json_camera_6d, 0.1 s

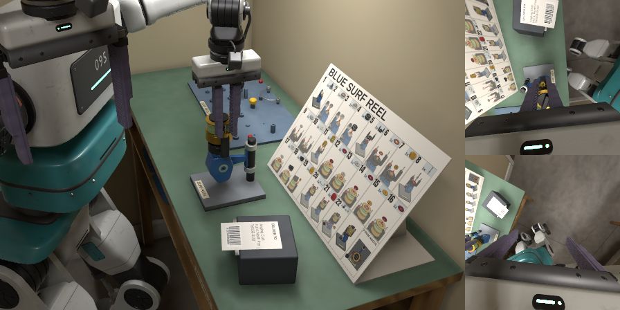R -204 -28 660, -1 82 57, -78 35 -52, 128. L -14 -54 1071, -1 82 57, -94 18 -28, 21. Base. Camera 757, 1 -83 -56
{"right": {"position": [-0.204, -0.028, 0.660], "rotation": [0.631, 0.445, -0.636, -0.776, 0.350, -0.525], "gripper": 0.128}, "left": {"position": [-0.014, -0.054, 1.071], "rotation": [0.336, 0.535, -0.775, -0.942, 0.182, -0.283], "gripper": 0.021}, "base": [0.000, 0.000, 0.000]}

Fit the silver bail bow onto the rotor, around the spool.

{"right": {"position": [-0.204, -0.027, 0.660], "rotation": [0.631, 0.445, -0.636, -0.776, 0.350, -0.524], "gripper": 0.128}, "left": {"position": [-0.012, -0.077, 1.060], "rotation": [0.361, 0.530, -0.767, -0.933, 0.196, -0.303], "gripper": 0.021}, "base": [0.000, 0.000, 0.000]}
